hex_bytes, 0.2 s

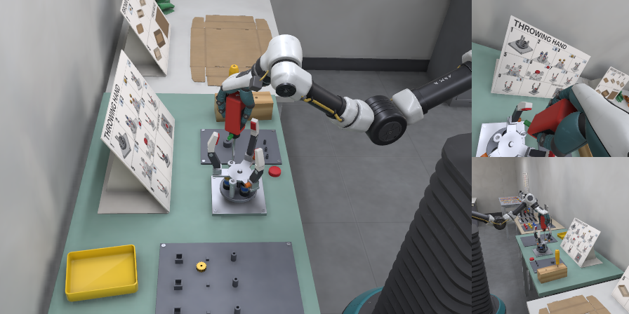R 38 735 997, 0 100 0, -88 0 47, 36, tips 16 21 124, 21 72 126, 5 72 125, -12 69 122, -27 68 109. Base. Camera 1013, 4 66 75, 100 -6 0

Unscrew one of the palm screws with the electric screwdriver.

95473F8158078057D5C8C800800800800800800800800800800800800800800800800800800
